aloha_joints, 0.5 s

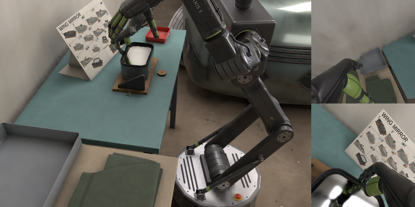R joints 92 55 -103 113 -127 74 -98, 501 -249 929, -8 -1 -100, 96 -28 -7, 0, tips 15 41 123, 24 53 125, 5 53 125, -10 43 56, -22 42 51. L joints 126 54 -68 74 84 -110 19, 460 381 1353, 0 0 -100, -100 0 0, 96, tips 15 12 123, 21 -106 124, 4 -106 125, -13 -107 122, -28 -104 102. Torso joints 428. Base. Camera 480 1217 1791, -7 -77 -63, -100 9 1
[2.202, 0.950, -1.192, 1.300, 1.460, -1.921, 0.329, 1.00, 0.015, 0.012, 0.123, 0.021, -0.106, 0.124, 0.004, -0.106, 0.125, -0.013, -0.107, 0.122, -0.028, -0.104, 0.102, 1.606, 0.952, -1.792, 1.964, -2.212, 1.293, -1.713, 0.00, 0.015, 0.041, 0.123, 0.024, 0.053, 0.125, 0.005, 0.053, 0.125, -0.010, 0.043, 0.056, -0.022, 0.042, 0.051, 0.428, 0.000, 0.000, 0.000]

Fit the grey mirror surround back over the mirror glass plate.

[2.202, 0.949, -1.192, 1.299, 1.460, -1.920, 0.329, 1.00, 0.015, 0.012, 0.123, 0.021, -0.106, 0.124, 0.004, -0.106, 0.125, -0.013, -0.107, 0.122, -0.028, -0.104, 0.102, 1.609, 0.952, -1.790, 1.963, -2.199, 1.298, -1.721, 0.25, 0.015, 0.026, 0.124, 0.025, 0.067, 0.124, 0.006, 0.068, 0.124, -0.010, 0.043, 0.060, -0.022, 0.042, 0.054, 0.428, 0.000, 0.000, 0.000]
